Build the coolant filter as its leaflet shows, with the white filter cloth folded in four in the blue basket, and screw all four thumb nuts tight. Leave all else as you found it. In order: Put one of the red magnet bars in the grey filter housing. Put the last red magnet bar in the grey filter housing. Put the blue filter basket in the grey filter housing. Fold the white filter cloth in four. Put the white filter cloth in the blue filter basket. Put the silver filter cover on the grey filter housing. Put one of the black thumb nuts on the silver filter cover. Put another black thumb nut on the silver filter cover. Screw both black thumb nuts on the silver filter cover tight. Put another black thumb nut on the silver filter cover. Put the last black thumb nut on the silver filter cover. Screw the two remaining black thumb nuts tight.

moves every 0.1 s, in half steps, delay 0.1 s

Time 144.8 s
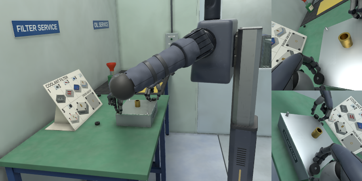C516 R519614589500600500407500462037t514521624i524572625m506573625r490540563l479539558e604560649 L467614547500600500538500407037t515480624i524428625m506428625r490460565l478460558e484555445

R500500502500416500500r500500502 L500500500500414500500
R498500502498412500500r500500502 L498498502500412500500l501500501
R498500502498410500500i500501500 L500500502500410500500
R500500500498412500500 L500500500500412502500
R500498498498442500500 L502500500500440502500
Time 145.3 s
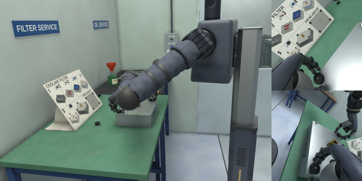C516 R519614590500600501453501412037t515521624i524573625m507573626r490540565l479539559e596555651 L468614547501600500588499453037t515480624i524428625m506428625r490460566l479460559e487566454

R500498498498476500500
L500498498
hold
hold
hold
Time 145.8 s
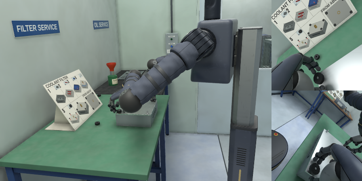C516 R519613589500600500478500402038t515521624i524573626m507573626r490540566l479539559e591555650 L468613547500600500597500477037t515480624i524428625m506428625r490460566l479460559e489571460

R500502500
R500502500
R500502500
hold
hold
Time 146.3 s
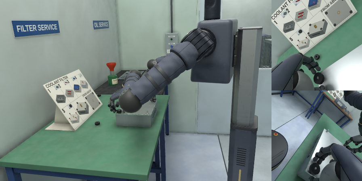C516 R519614589500600500478500403038t515521624i524573625m507573626r490540566l479539559e591555650 L468614547500600500597500477037t515480624i524428625m506428625r490460566l479460559e489571460

Rt500505500i500495500m500494500 Lt500495500i500504500m501504500
hold
Ri500495500m500494500 Lt500495500i500504500m500504500
Rt500504500i500494500m500494500 Lt500496500i500504500m500504500
Rt500504500i500495500m500494500 Lt500496500i500504500m500504500
Rt500499500i500494500m500499500 Lt500501500i500504500m500504500
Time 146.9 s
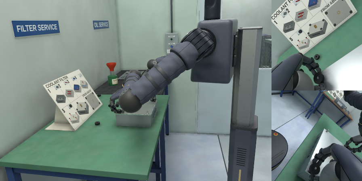C516 R519614589500600500478500403025t515526624i524566626m507565626r490540566l479539559e591555650 L468614547500600500597500477026t515474624i524433625m506433625r490460566l479460559e489571460

Rt501509498i499495499m499495498r500501499l500500499 Lt500495499i499502500m500501500
Rt502521494i499491497m499490496r500500498l500500498 Lt501484495i499506498m499506497r500500498l500500498
Rt503531489i498486495m499486494r500500497l501500497 Lt502473491i498511496m499511495r500500497
Rt503529490i498486495r500500497 Lt503471489i498514495m499512494l500500497
R500500502502518500500t504529489i497484494m500484493r500500497l501501497 L500500500500516500500t504472490m500513495r500500497
R500500502502552500500r500500497e533488511 L498500500500550500500r500500497l500500498e488470459
